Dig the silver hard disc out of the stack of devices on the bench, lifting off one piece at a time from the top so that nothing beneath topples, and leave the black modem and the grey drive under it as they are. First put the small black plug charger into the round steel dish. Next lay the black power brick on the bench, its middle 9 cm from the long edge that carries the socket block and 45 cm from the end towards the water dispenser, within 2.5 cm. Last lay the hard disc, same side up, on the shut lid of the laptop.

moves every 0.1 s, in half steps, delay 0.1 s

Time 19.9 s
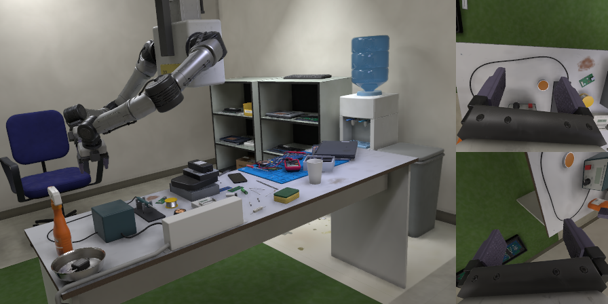C514 R342597664521591463544458421094e349568757 L366601622479590537587500549080e446531581

B431504512
B429505512
B429505513
B429506513
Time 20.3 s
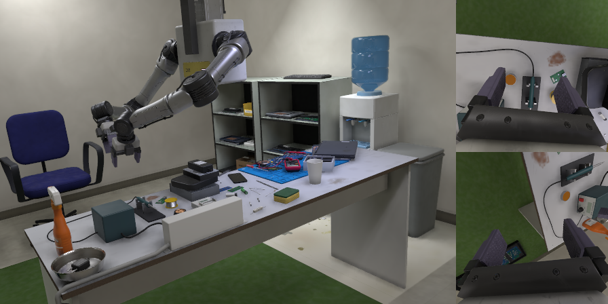C514 R368597678522591464547458422094e372568772 L394601636477590536585500552080e475531598

B430507512
B432507512
B435507512
B438507511
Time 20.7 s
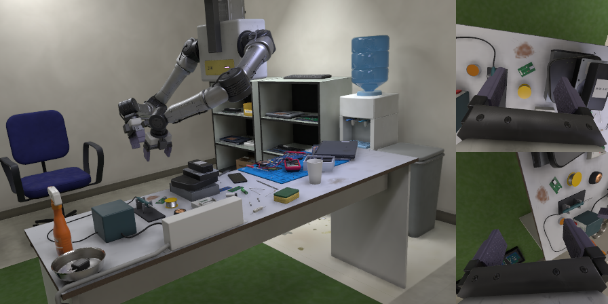C514 R395597692524591465550458424094e395568786 L422601651476590535583500556080e505531617

B441508510
B446508509
B452507509
B458506508
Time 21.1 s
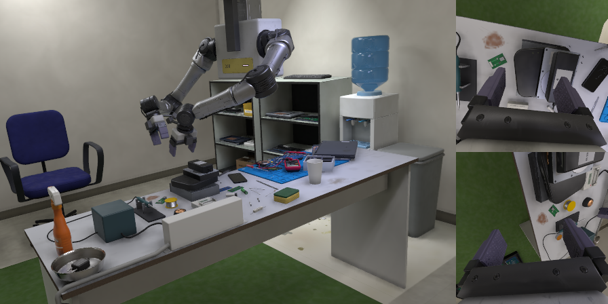C514 R420597705525591466552458426094e419568800 L448601665475590535581500558080e535531635

B464506506
B470505505
B477504504
B485503503
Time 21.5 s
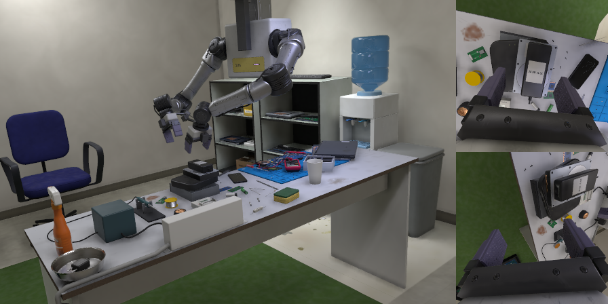C514 R432597711525591466554458427094e430568806 L461601672474590534580500560080e548531644

B492501501
hold
hold
hold
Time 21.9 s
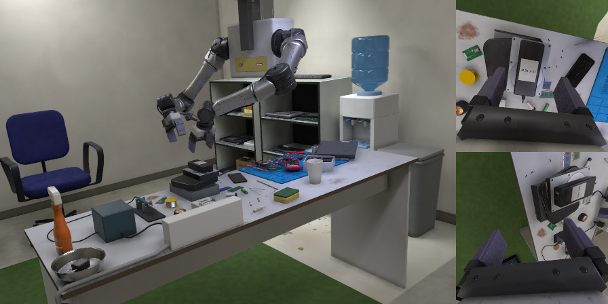C514 R433597712525591466554458427094e431568808 L462601673474590534580500560080e550531645

hold
hold
L500518500
L499538499
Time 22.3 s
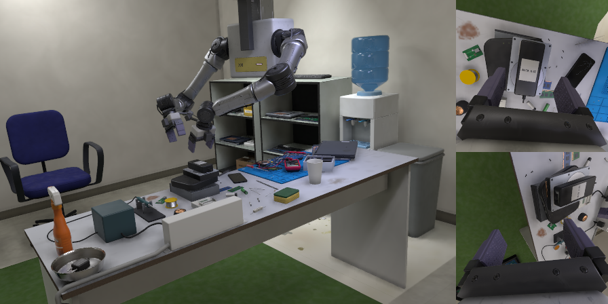C514 R433597712525591466554458427094e431568807 L462602673474590534580500560080e550531645

L497556500
L494564505503500500500
L491562508
L490554512500500500460
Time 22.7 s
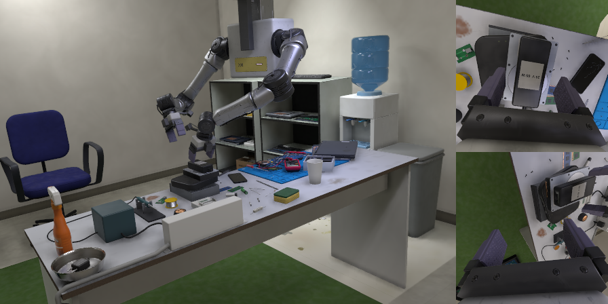C514 R433597712525591466554458427094e431568808 L461614673474590535580499560080e548538649

L490542512499500501460
L491528511499500501460
L497514506500500500460
L499504501500500500460
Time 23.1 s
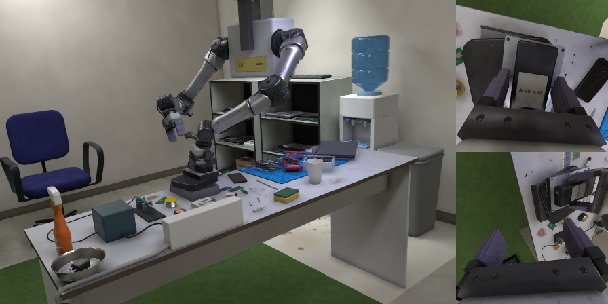C514 R433597712525591466554458427094e431568807 L459622676474590535580500560065e544543653

L500500500500500500460
L500500500500500500490
L500500500500500500490
L500500500500500500490
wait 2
Le503508503
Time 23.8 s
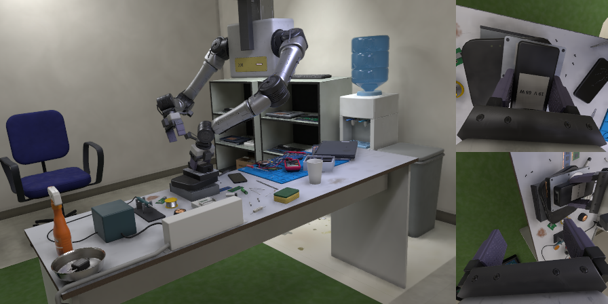C514 R433597712525591466554458427094e431568808 L459622676474590535580500560054e544544654

Le514526512
Le520540519
Le520546525
Le519546529
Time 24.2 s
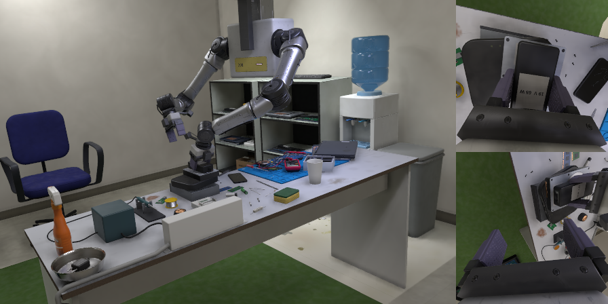C514 R433597712525591466554458427094e431568808 L459622676474590535580500560054e546548656

Le516546532
Le513544534
Le510542537
Le507542540
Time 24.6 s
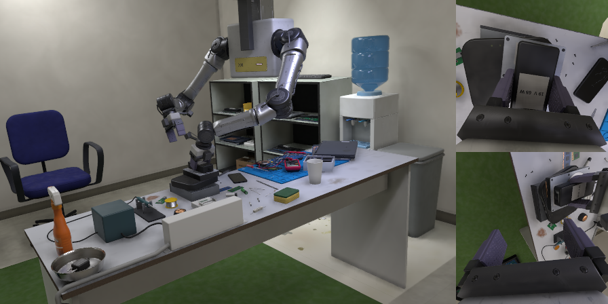C514 R433597712525591466554458427094e431568808 L459622676474590535580500560054e550558663

Le504540543
Le501538545
Le498536548
Le494534549
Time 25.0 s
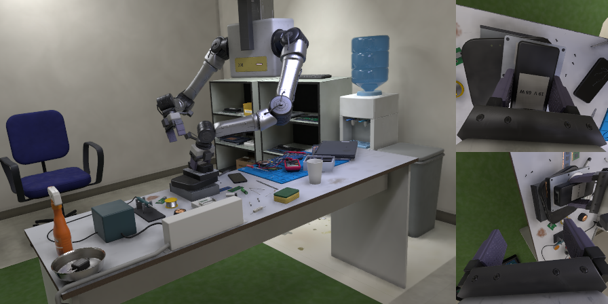C514 R433597712525591466554458427094e431567808 L459622676474590535580500560054e551567672

Le491532552
Le488528552
L500492500499500499500e488522543
L500476500e495510518
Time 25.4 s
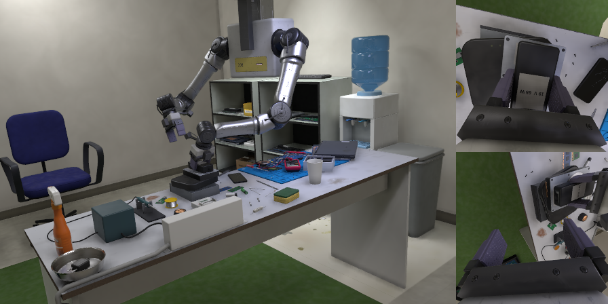C514 R433597712525591466554458427094e431567808 L459622676474590535580500560054e549574683

L506454500e509502497
L523434498e525502488
L547436503500498500500
L576460509500488500500
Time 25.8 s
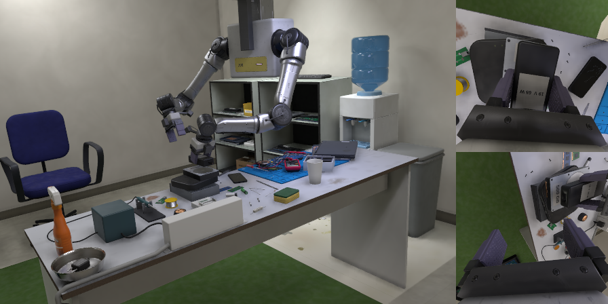C514 R433597712525591466554458427094e431568808 L461613676474590534580500560054e551575685

L597482511501480499500
L606496511501476499500e609526524
L604502512500474500500e611522534
L603504514501472501500e613516537
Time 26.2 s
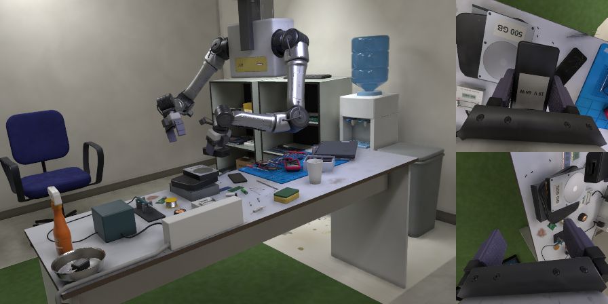C514 R433597712525591466554458427094e431568808 L480607678470590531572500570054e571580686

L604504512501472501500e612508538
L606502508500472500500e610500540
L604502510501472499500e609490544
L603502511501472499500e609484547
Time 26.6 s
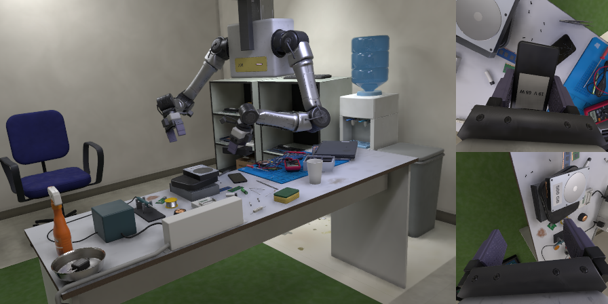C514 R433597712525591466554458427094e431568808 L503608680464590524555500583054e596582695

L603502511500472500500e607476551
L604504510500472500500e607468556
L606504508500472500500e602460561
L606502511499472499500e599454566
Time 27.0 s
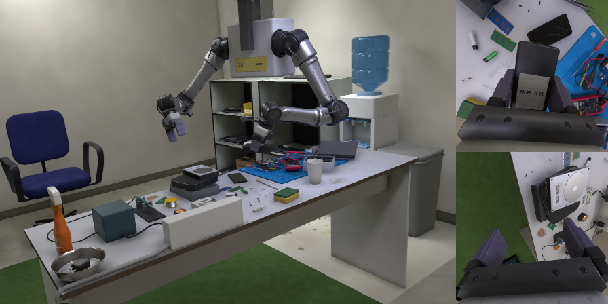C514 R433597712525591466554458427094e431567808 L526609682459590516536500593054e620577706

L606502511499472499500e592448570
L604504510500472500500e585442574
L604504510500472500500e575436578
L604502510500472500500e568432582
